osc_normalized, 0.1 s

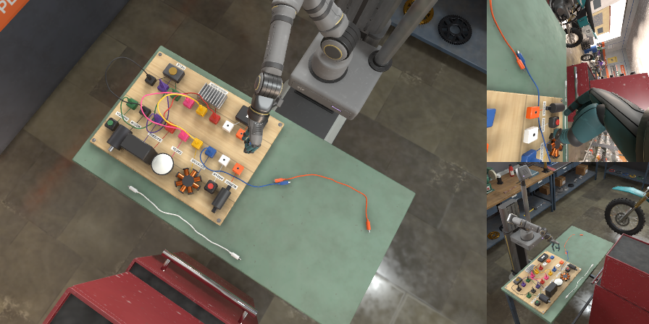R 522 -80 148, 31 -35 -89, 78 62 2, 17, tips 12 19 104, 13 60 105, 5 37 62. Base. Camera 787 75 1159, -20 -12 -97, -53 85 0

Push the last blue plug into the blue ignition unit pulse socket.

[-0.020, 0.093, 0.002, 0.095, 0.080, -0.004, 0.57, 0.000, 0.000, 0.000, 0.000, 0.000, 0.000, 0.000, 0.000, 0.000, 0.000, 0.000, 0.000]
